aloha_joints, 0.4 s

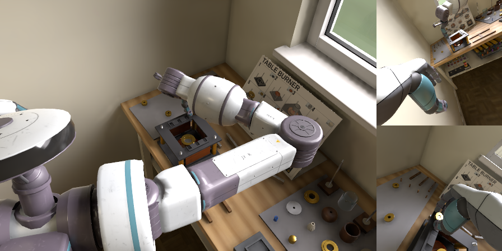R joints 101 76 -79 125 50 -101 108, 611 -454 132, 2 1 -100, 45 -89 0, 20, tips 20 36 153, 34 78 154, 9 77 154. L joints 121 75 -83 137 97 -60 4, 502 178 255, 1 0 -100, -50 86 -1, 58, tips 21 -19 153, 30 -97 154, 6 -97 155. Torso joints 452. Base. Camera -311 -256 1100, 65 -12 -75, -19 -98 0
[2.119, 1.300, -1.444, 2.390, 1.699, -1.048, 0.068, 0.49, 0.021, -0.019, 0.153, 0.030, -0.097, 0.154, 0.006, -0.097, 0.155, 1.764, 1.330, -1.374, 2.175, 0.876, -1.764, 1.893, 0.17, 0.020, 0.036, 0.153, 0.034, 0.078, 0.154, 0.009, 0.077, 0.154, 0.452, 0.000, 0.000, 0.000]

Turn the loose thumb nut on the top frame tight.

[2.117, 1.301, -1.445, 2.389, 1.700, -1.047, 0.065, 0.49, 0.022, -0.019, 0.153, 0.030, -0.098, 0.155, 0.006, -0.097, 0.154, 1.764, 1.323, -1.375, 2.169, 0.878, -1.775, 1.883, 0.21, 0.022, 0.036, 0.153, 0.034, 0.080, 0.154, 0.009, 0.079, 0.154, 0.452, 0.000, 0.000, 0.000]
